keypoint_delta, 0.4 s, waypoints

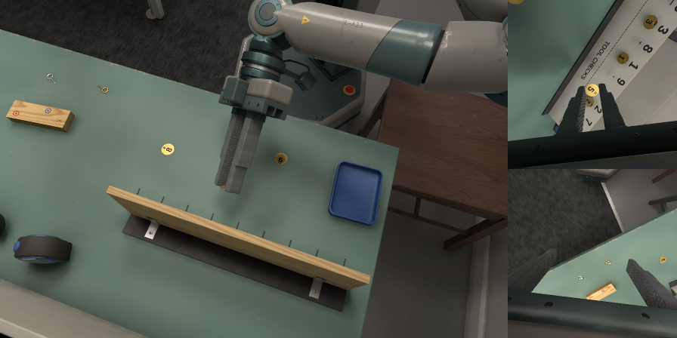R -287 400 548, 0 100 0, 58 0 -82, 128. L -38 526 198, -28 47 -83, 54 -64 -55, 24. Camera 620, 1 92 39, 100 -1 0

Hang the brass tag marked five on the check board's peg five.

R500500500501500500501500500 L487524478500466491483443475
